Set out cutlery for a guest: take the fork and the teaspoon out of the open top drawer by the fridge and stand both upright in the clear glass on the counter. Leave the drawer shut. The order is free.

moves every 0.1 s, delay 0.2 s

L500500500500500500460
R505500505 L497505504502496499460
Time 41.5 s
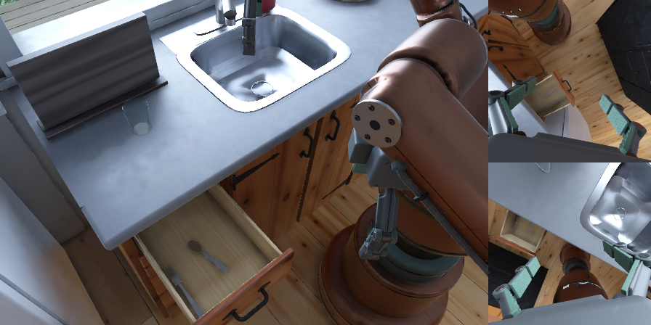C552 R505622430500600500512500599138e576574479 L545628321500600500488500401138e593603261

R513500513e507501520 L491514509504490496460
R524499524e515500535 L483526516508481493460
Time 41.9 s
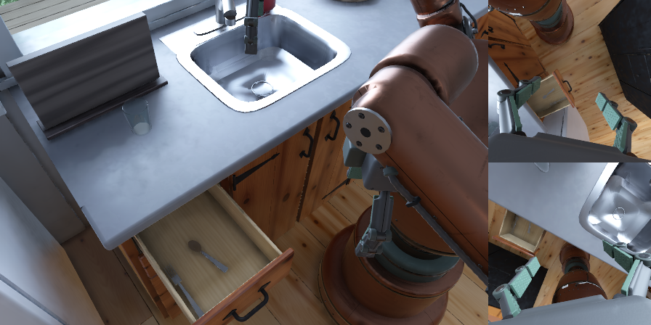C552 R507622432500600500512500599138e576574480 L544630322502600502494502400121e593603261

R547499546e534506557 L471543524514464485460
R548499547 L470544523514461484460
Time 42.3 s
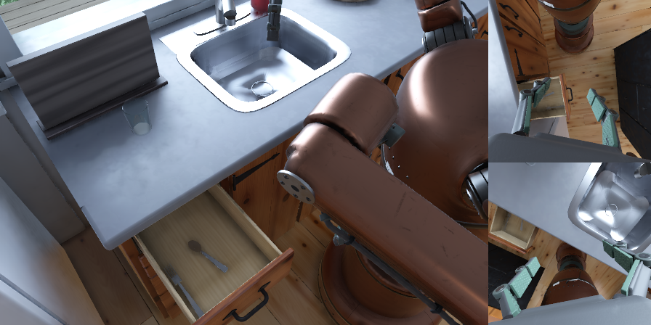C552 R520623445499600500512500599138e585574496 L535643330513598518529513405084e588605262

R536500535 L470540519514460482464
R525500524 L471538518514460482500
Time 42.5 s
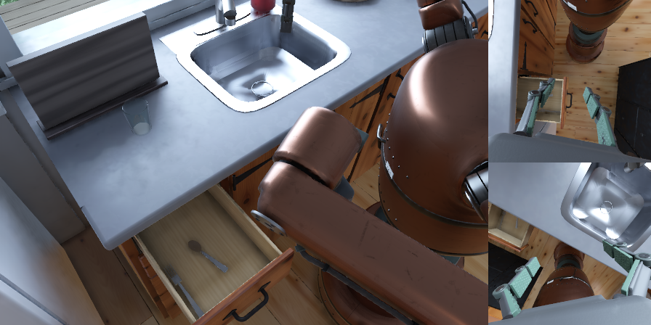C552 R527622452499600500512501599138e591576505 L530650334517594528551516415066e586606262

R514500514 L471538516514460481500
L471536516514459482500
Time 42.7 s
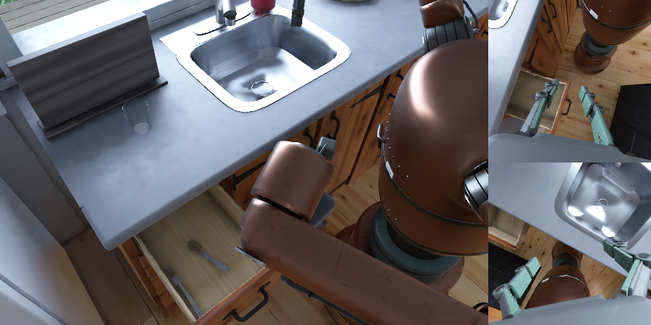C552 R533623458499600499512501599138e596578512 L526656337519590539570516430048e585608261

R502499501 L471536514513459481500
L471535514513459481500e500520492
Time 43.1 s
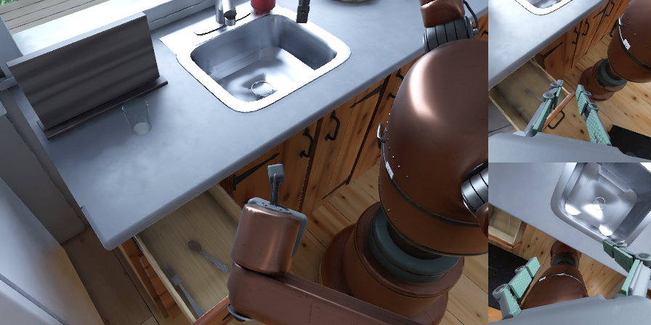C552 R535622460500600500512500599138e599579515 L516668342515579559595505469035e583613260

L471532512513460481500
L472532511512459480500
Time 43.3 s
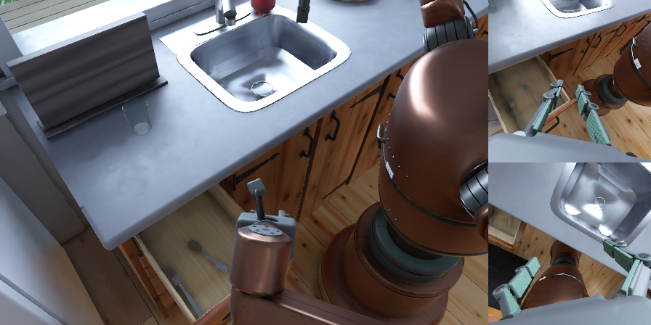C552 R535622460500600500512500599138e599579515 L512674344510573567599496490035e582616259

L472532510512459480500
L472531509512459480500
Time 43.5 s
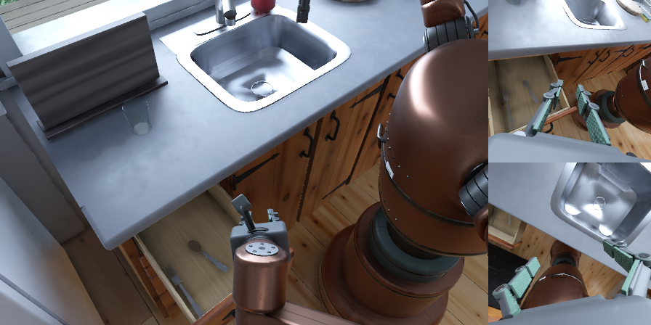C552 R535622460500600500512500599138e600578515 L507679346502568574598485511035e582618258

L472530509512460480500
L473529508512460480500e500513496
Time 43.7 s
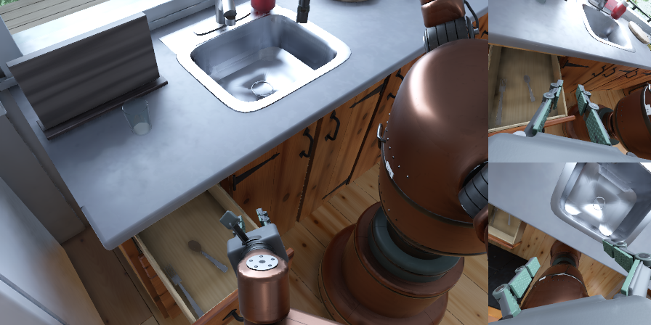C552 R535622460500600500512500599138e600578515 L503684348493563577591472531035e583620257

L474529507511460480500e499513496
L476528506510460480500
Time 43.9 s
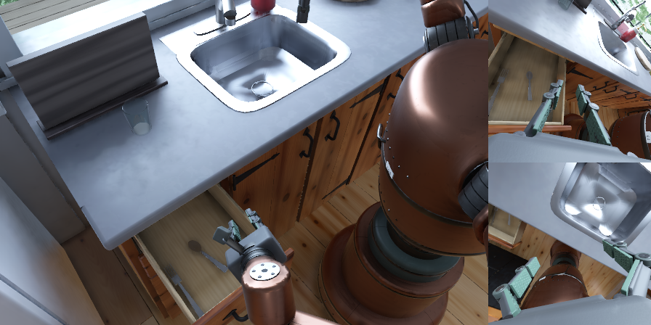C552 R535622460500600500512500599138e600578515 L498689349483559579578460547035e583621257

L477525504510460479500
L479523503509460479500
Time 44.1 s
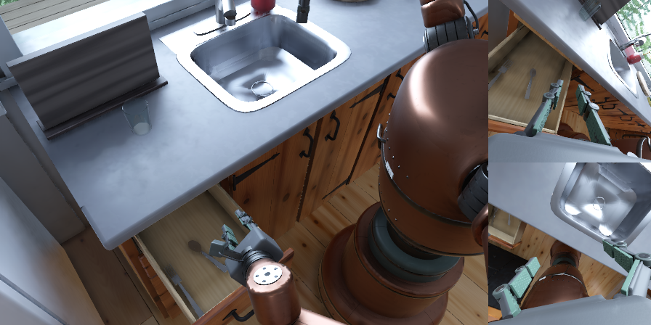C552 R535622460500600500512500599138e600578515 L494694350473557577561449560035e582624256

L480522503509459478500
L482520502508459478500
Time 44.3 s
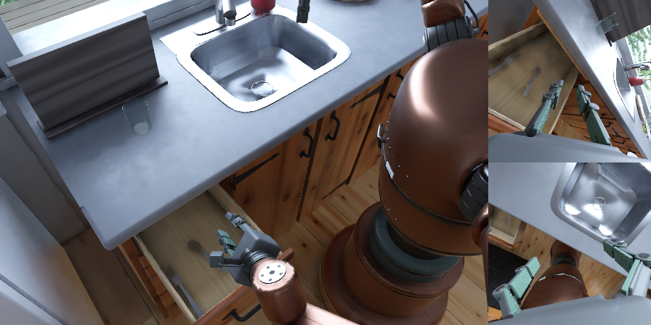C552 R535622460500600500512500599138e600578515 L490698351463557573541439568035e581625256

L484519501508460478500
L486516500507460479500e479485516
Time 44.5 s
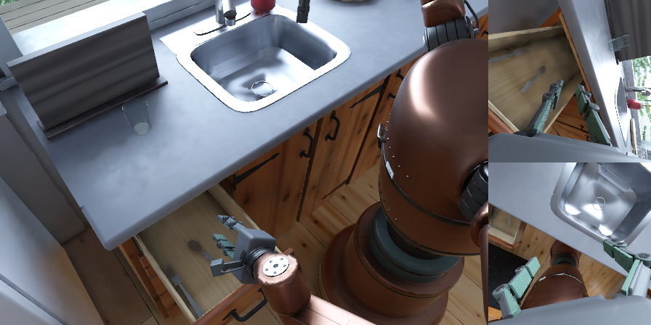C552 R535622460500600500512500599138e600578515 L487702351454559567517432571035e580625257

L488516499506460479500e478490515
L491517497506460478500e478497514
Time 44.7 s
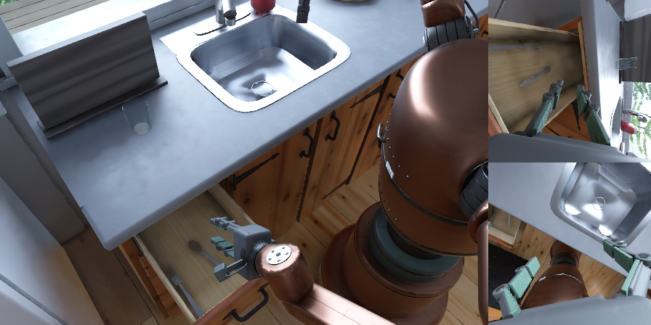C552 R535622460500600500512500599138e600578515 L484705352448562559492428569035e577623259

L494517497505460477500e475499515
L496516497505460477500e473496518
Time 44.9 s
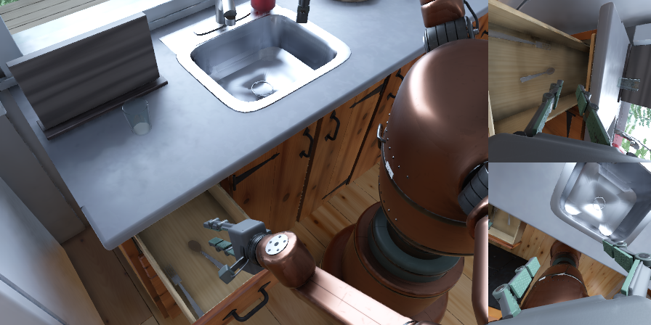C552 R535622460500600500512500599138e600578515 L482707351443566549469428562035e573621261

L497514499505460478500e469491525
L498513499505460478500
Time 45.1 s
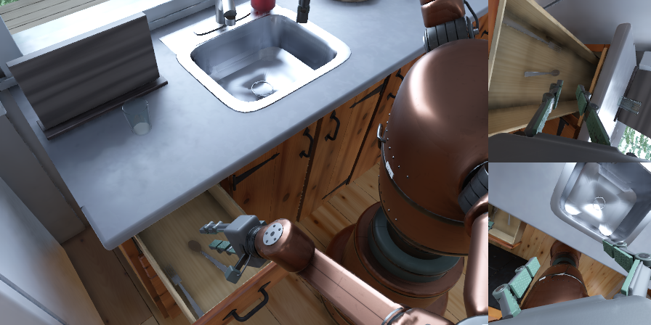C552 R535622460500600500512500599138e600578515 L481710351443572539447431550035e570621263

L499512499505460479500
L500511498504460478500
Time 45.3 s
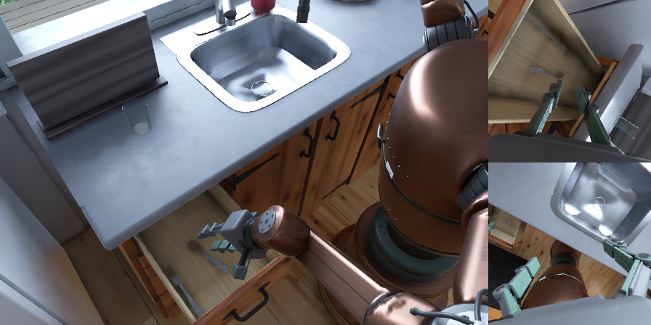C552 R535622460500600500512500599138e600578515 L480712350445578528430438535035e565620267

L501511498504460478500
L502511499504460478500
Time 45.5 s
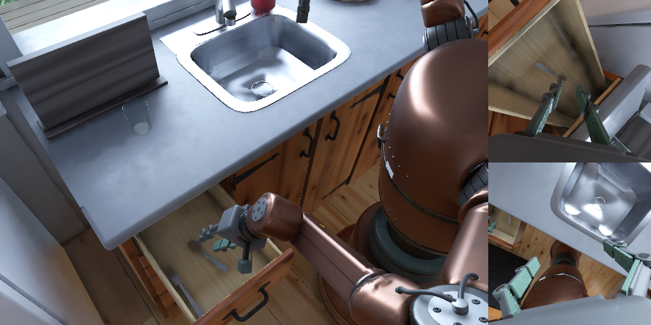C552 R535622460500600500512500599138e600578515 L480714350449584519417446516035e560618271

L503510500504460478500e473487537
L503510499504460478500e475489536
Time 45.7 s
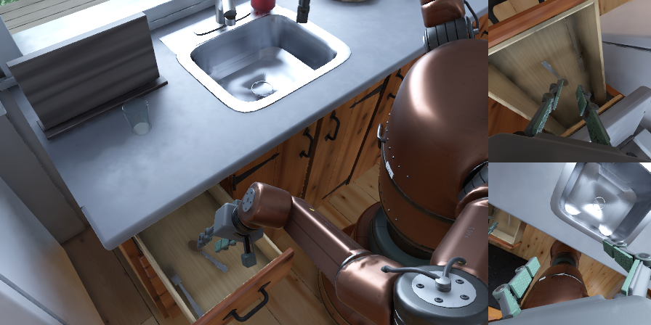C552 R535622460500600500512500599138e600578515 L480716350457589511410457495035e556616277

L503508499504460478500e477492534
L504508500504461479500e479499529
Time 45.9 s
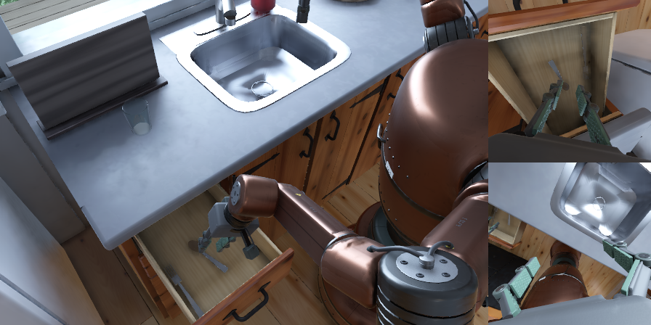C552 R535622460500600500512500599138e600578515 L480718350466594504409468474035e551614282

L505507500504463480500e481502526
L505507501503468483500
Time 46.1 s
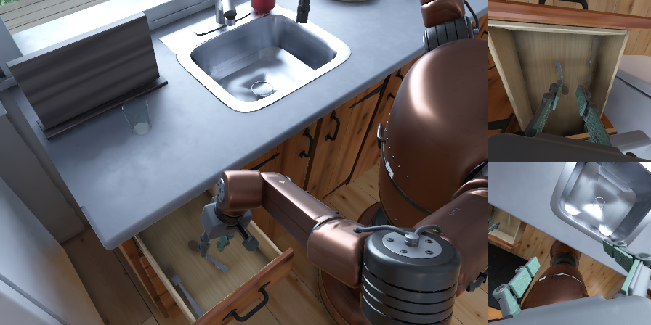C552 R535622460500600500512500599138e600578515 L480719349477597500414480453035e548612288

L504505501503474485500
L503503501502482490500
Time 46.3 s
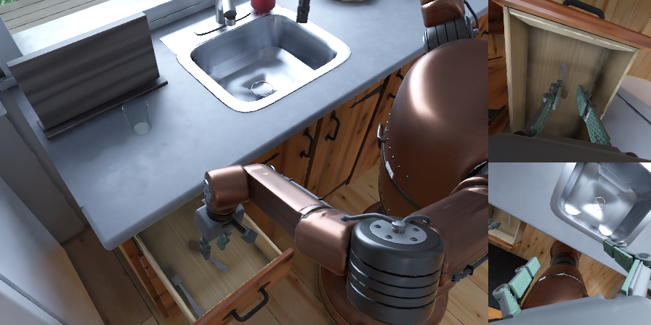C552 R535622460500600500512500599138e600578515 L481721349488599499424490436035e544613292

hold
hold
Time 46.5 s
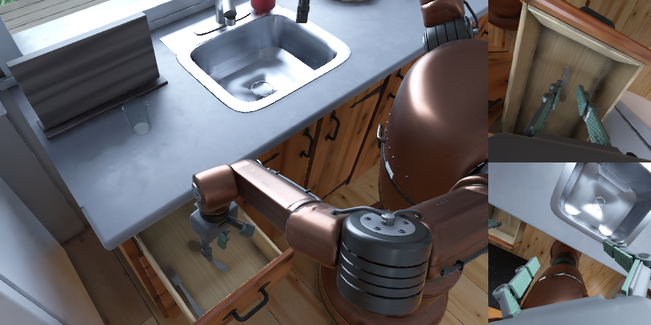C552 R535622460500600500512500599138e600578515 L482721350496600499433497426035e542613295

L500500500500498499500
hold
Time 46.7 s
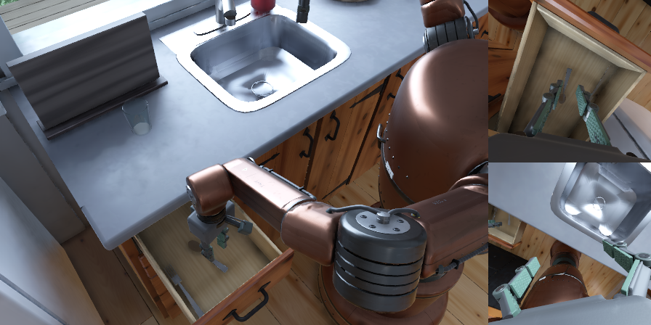C552 R535622460500600500512500599138e600578515 L482722350500600500437500422035e541614296

hold
hold
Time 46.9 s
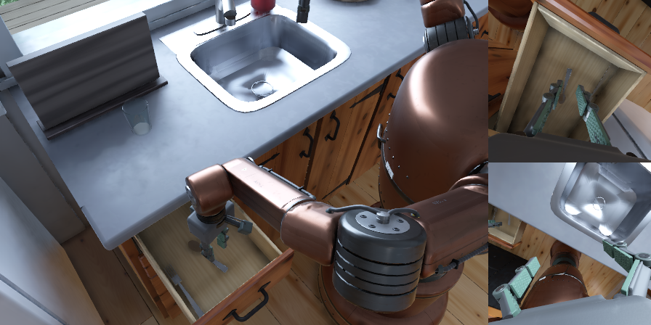C552 R535622460500600500512500599138e600578515 L482722350500600500438500422035e541614296

L503508501
L505518502
L506531502
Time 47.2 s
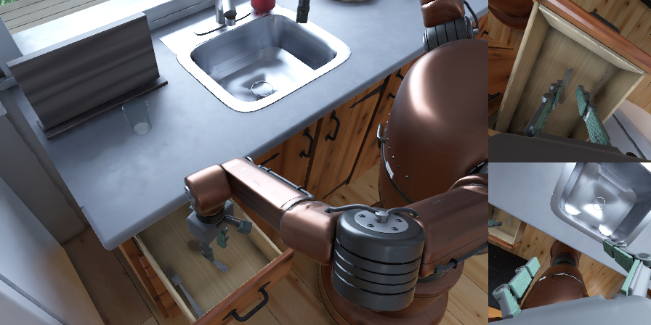C552 R535622460500600500512500599138e600578515 L482722350500600500438500421035e541614296

L504539502500500501500e490516506
L502544501e489520506
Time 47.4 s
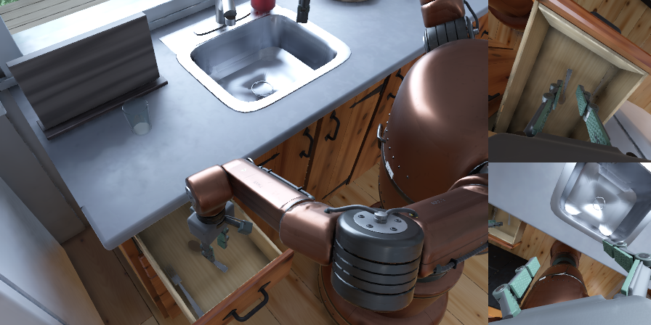C552 R535622460500600500512500599138e600578515 L482724350500600500438500421035e540615296

L501545500e489520507
L501541500e490520506
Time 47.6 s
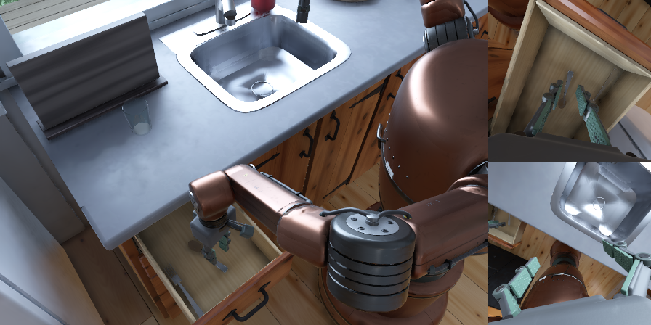C552 R535622460500600500512500599138e600578515 L483729350500600500438500421035e539618297

L501535500e491519506
L501527500e493513506
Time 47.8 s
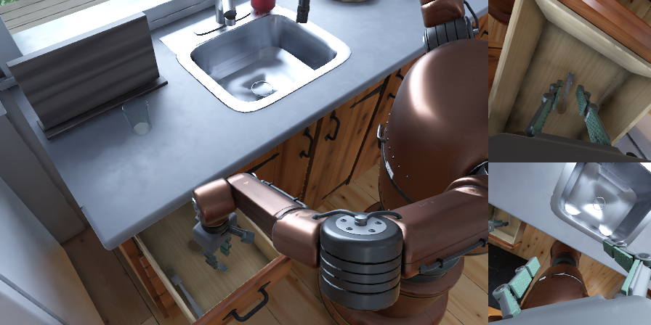C552 R535622460500600500512500599138e600578515 L483737350500600499438500421035e537621298

L500519500
L500511500
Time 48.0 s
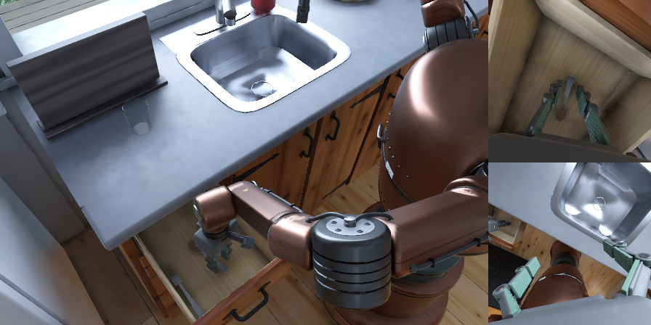C552 R535622460500600500512500599138e600578515 L483743350500600499438500421035e535624300

hold
hold
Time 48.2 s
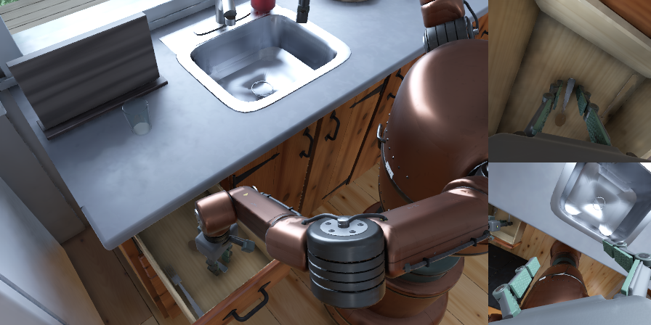C552 R535622460500600500512500599138e600578515 L484747350500600500438500421035e534626301

L500505499500500500500
hold
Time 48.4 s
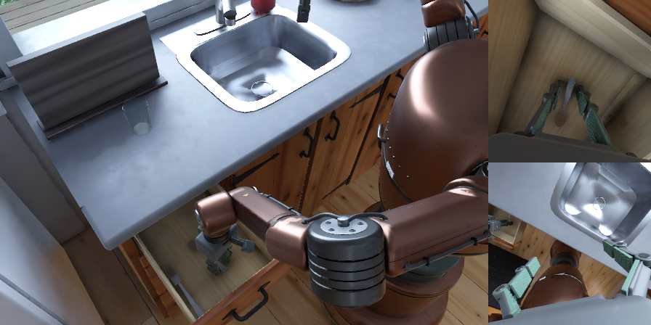C552 R535622460500600500512500599138e600578515 L483747351500600500438500421035e534626301

hold
hold
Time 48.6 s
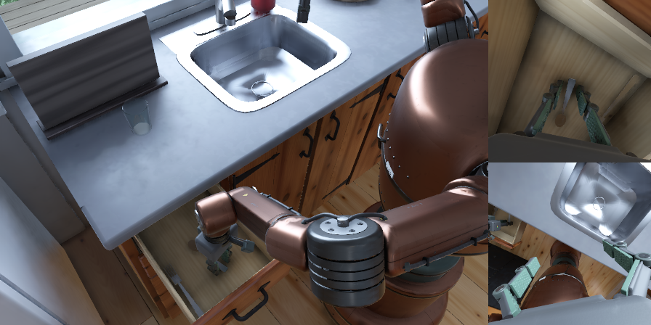C552 R535622460500600500512500599138e600578515 L483747351500600500438500421035e534626301

L500504499500500500490
L500504499500500500490
L500504499500500500490
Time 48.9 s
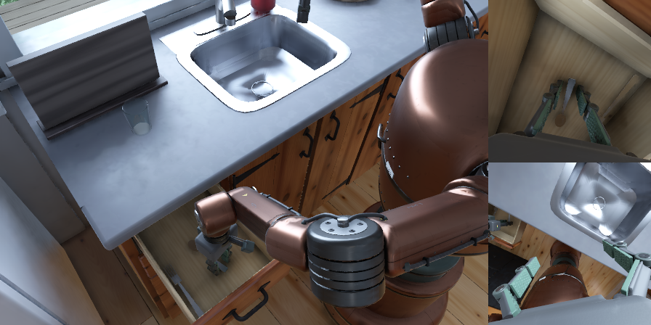C552 R535622460500600500512500599138e600578515 L483747351500600500438500421035e534626301

L501504499500500500468
L501503499
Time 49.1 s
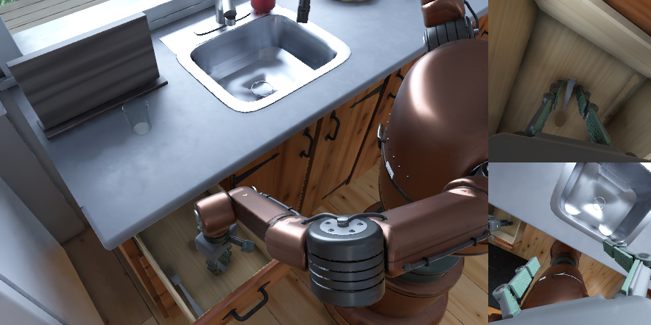C552 R535622460500600500512500599138e600578515 L483747351500600500438500421032e534626301

hold
hold
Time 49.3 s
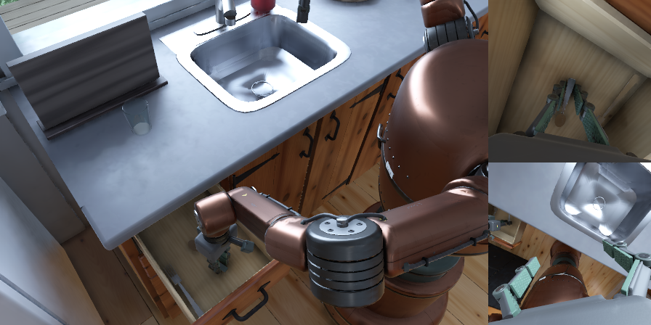C552 R535622460500600500512500599138e600578515 L483747351500600500438500421019e534626301

hold
hold
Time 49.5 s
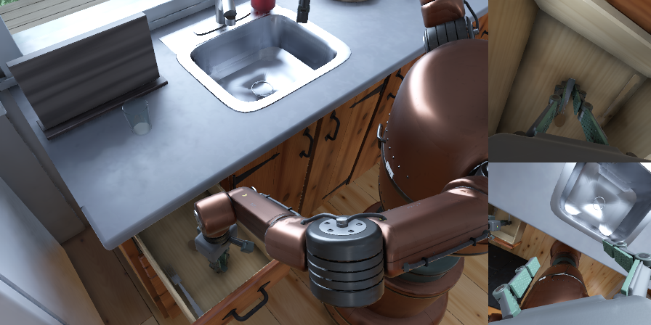C552 R535622460500600500512500599138e600578515 L483747351500600500438500421016e534626301

L503492497499502501500
L505480495497505501500
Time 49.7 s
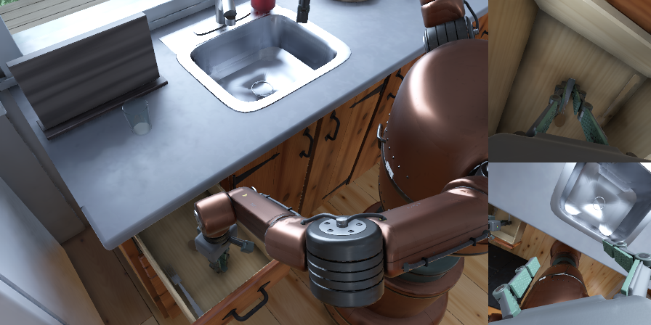C552 R535622460500600500512500599138e600578515 L483747351500600500438500421016e534626301

L508464492493510502500
L510451491490514503500
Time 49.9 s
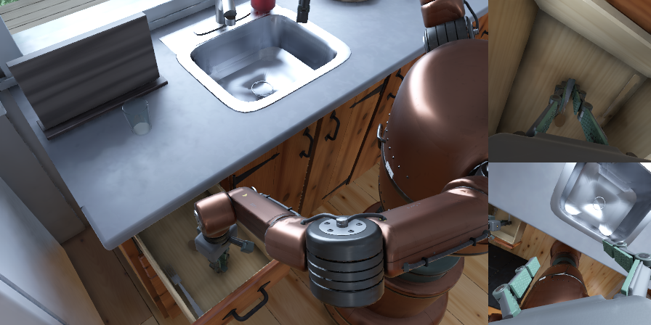C552 R535622460500600500512500599138e600578515 L483747350500600500438500422016e534626300

L512444489488517503500e516463497
L512440488487519504500e518461498
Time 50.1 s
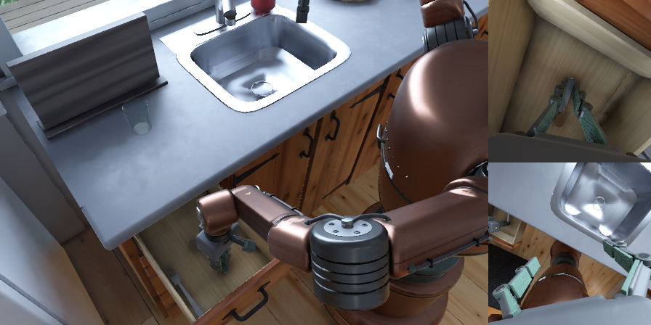C552 R535622460500600500512500599138e600578515 L484743349499600498435497424016e536623299

L510439490486521503500e519460500
L509439492485522504500e518463502
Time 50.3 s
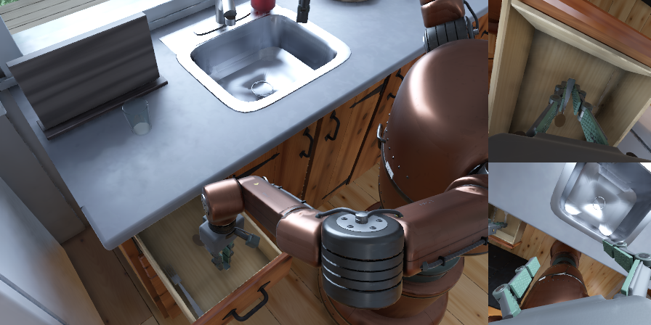C552 R535622460500600500512500599138e600578515 L486734348496600491428491431016e539618298

L506441495485522503500e516467504
L504443498485522503500e515470505
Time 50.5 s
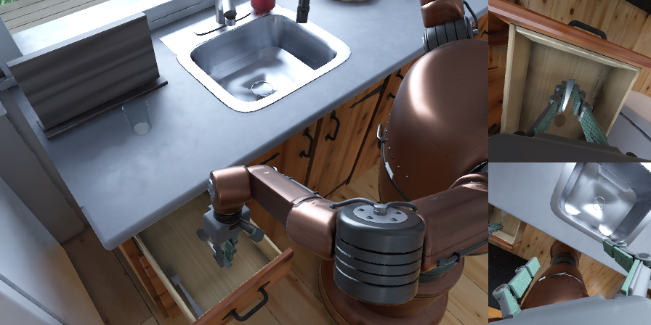C552 R535622460500600500512500599138e600578515 L488724346492599485422485440016e542611297

L500445501486522503500e513472508
L497447505486522504500e512474510
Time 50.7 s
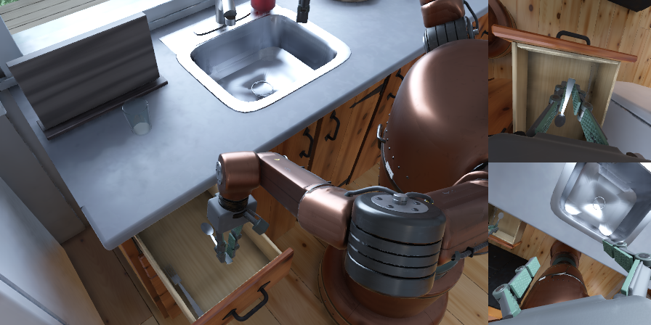C552 R535622460500600500512500599138e600578515 L489715345488597478415478452016e545605298

L494449509486522504500e510475514
L491451513486522504500e508477516
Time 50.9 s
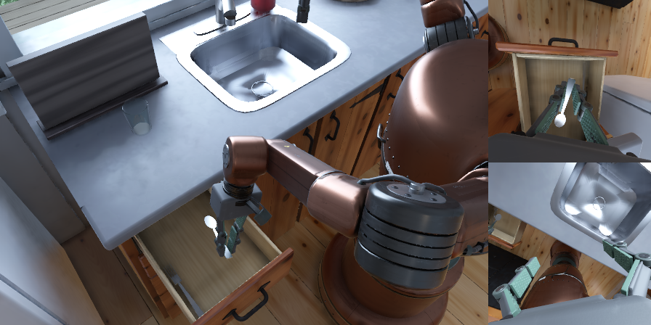C552 R535622460500600500512500599138e600578515 L489706345483595473410474464016e547601298

L488453517486522504500
L485455521487521505500
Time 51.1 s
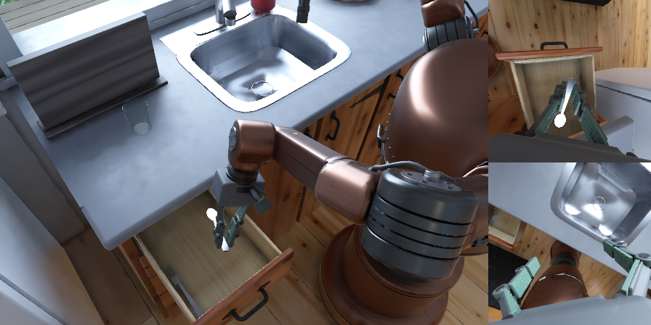C552 R535622460500600500512500599138e600578515 L489698346477592468407469478016e549597300

L482457524487521505500
L480459527486521506500
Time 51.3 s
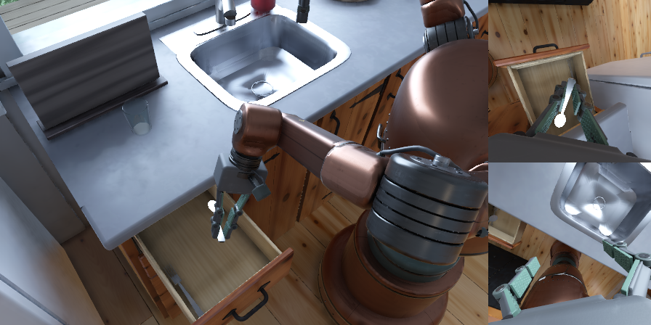C552 R535622460500600500512500599138e600578515 L487690348471589464406466492016e550593303

L477461529486522506500e500485528
L475462532486522506500
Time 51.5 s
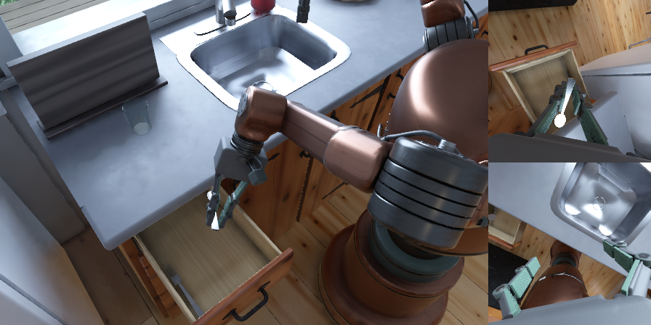C552 R535622460500600500512500599138e600578515 L484683352464585462407463505016e550591306

L473464534486521506500
L472466537486521506500
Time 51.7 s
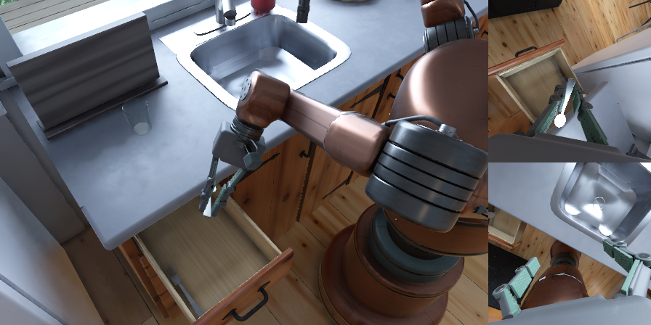C552 R535622460500600500512500599138e600578515 L481677356457581460410462519016e550588311

L470468539486521506500
L468469541485521507500
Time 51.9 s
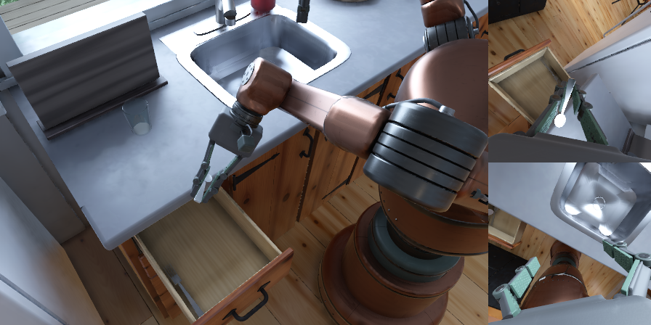C552 R535622460500600500512500599138e600578515 L476671361450576459414461533016e550586315

L467470543485521507500e496496534
L465471545485521507500e496497536
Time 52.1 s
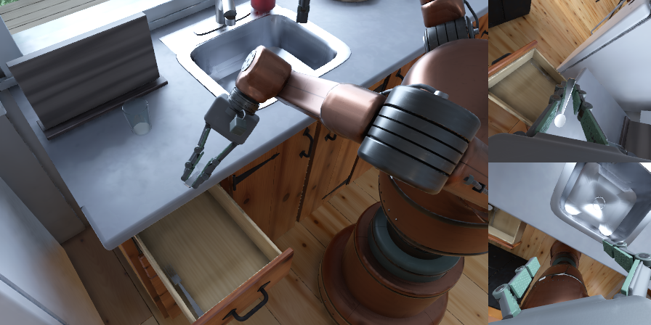C552 R535622460500600500512500599138e600578515 L472665368443572460420462546016e549585321

L463473548485521507500
L462474550486521506500
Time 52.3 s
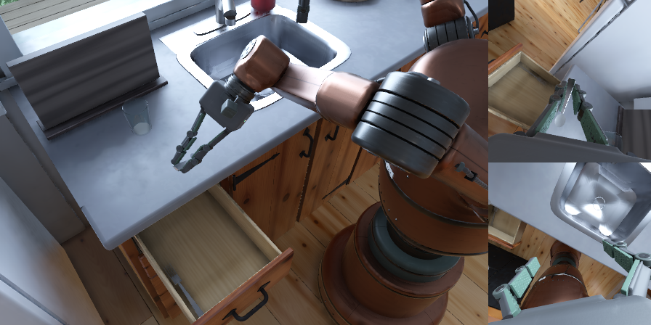C552 R535622460500600500512500599138e600578515 L466661374436566461427463558016e548585326

L461476552486521506500
L460478553486522506500
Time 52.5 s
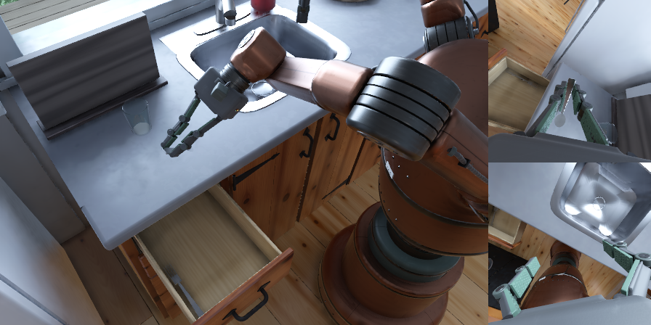C552 R535622460500600500512500599138e600578515 L461656382430561463435467568016e548585332

L458479555485522507500e492511536
L457481557485522507500
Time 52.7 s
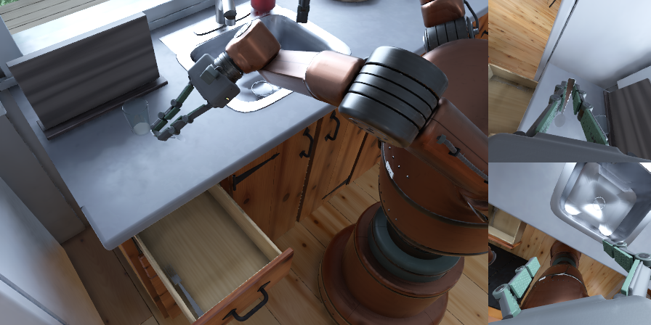C552 R535622460500600500512500599138e600578515 L454652390424556467444471578016e546586338

L456483559485521507500
L456485559485521506500
